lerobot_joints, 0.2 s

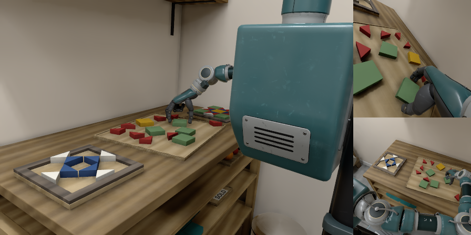R joints 85 67 -96 82 109 -46 -33, 596 -335 31, 2 1 -100, 78 62 2, 69, tips 15 5 125, 24 89 125, 6 89 126, -10 40 66, -21 39 60. Torso joints 638. Base. Camera -108 495 330, 64 -73 -26, -74 -67 5
{"j1.pos": 85.0, "j2.pos": 67.3, "j3.pos": -95.5, "j4.pos": 82.1, "j5.pos": 109.3, "j6.pos": -45.7, "j7.pos": -33.4, "grip.pos": 72, "thumb_x.pos": 14.6, "thumb_y.pos": 4.7, "thumb_z.pos": 124.7, "index_x.pos": 23.6, "index_y.pos": 88.8, "index_z.pos": 125.4, "middle_x.pos": 6.3, "middle_y.pos": 88.7, "middle_z.pos": 125.6, "ring_x.pos": -10.1, "ring_y.pos": 40.1, "ring_z.pos": 66.0, "little_x.pos": -21.2, "little_y.pos": 39.0, "little_z.pos": 59.5, "t1.pos": 638.5, "forward.pos": 0.0, "left.pos": 0.0, "turn_left.pos": 0.0}

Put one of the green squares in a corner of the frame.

{"j1.pos": 85.0, "j2.pos": 67.4, "j3.pos": -95.5, "j4.pos": 82.1, "j5.pos": 109.3, "j6.pos": -45.7, "j7.pos": -33.3, "grip.pos": 55, "thumb_x.pos": 14.6, "thumb_y.pos": 13.7, "thumb_z.pos": 124.7, "index_x.pos": 23.6, "index_y.pos": 77.8, "index_z.pos": 125.4, "middle_x.pos": 6.3, "middle_y.pos": 77.7, "middle_z.pos": 125.6, "ring_x.pos": -10.1, "ring_y.pos": 40.3, "ring_z.pos": 65.5, "little_x.pos": -20.8, "little_y.pos": 39.0, "little_z.pos": 59.6, "t1.pos": 638.5, "forward.pos": -0.1, "left.pos": 0.0, "turn_left.pos": 0.0}
